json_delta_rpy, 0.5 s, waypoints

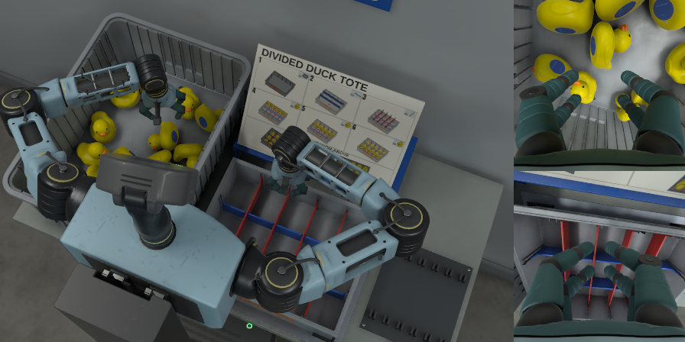R 387 -133 163, 1 0 -100, 15 -99 0, 13, tips 18 -14 131, 19 14 131, -19 14 131, -19 -14 131. L 470 256 137, 10 3 -99, -41 91 -1, 52, tips 19 34 131, 19 -34 131, -19 -34 131, -19 34 131. Base. Camera -240 -343 1699, 37 18 -91, 40 -92 -1

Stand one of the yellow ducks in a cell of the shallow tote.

{"right": {"position": {"x": -0.3, "y": 0.1, "z": 0.1}, "thumb": {"thumb_x": 0.0, "thumb_y": 0.8, "thumb_z": 0.3}, "index": {"index_x": 0.0, "index_y": -0.4, "index_z": -0.1}, "middle": {"middle_x": 0.0, "middle_y": 0.1, "middle_z": 0.0}, "ring": {"ring_x": 0.0, "ring_y": -0.4, "ring_z": 0.5}}, "left": {"position": {"x": 3.5, "y": -0.1, "z": -28.1}, "rotation": {"roll": 1.3, "pitch": -0.4, "yaw": -10.0}, "grip": 0.47, "thumb": {"thumb_x": 0.0, "thumb_y": 0.1, "thumb_z": -0.1}, "index": {"index_x": 0.0, "index_y": -0.4, "index_z": 0.1}, "middle": {"middle_x": 0.0, "middle_y": -0.3, "middle_z": 0.0}, "ring": {"ring_x": 0.0, "ring_y": 0.7, "ring_z": -0.2}}, "base": {"forward": -0.2, "left": 0.0, "turn_left": 0.0}}
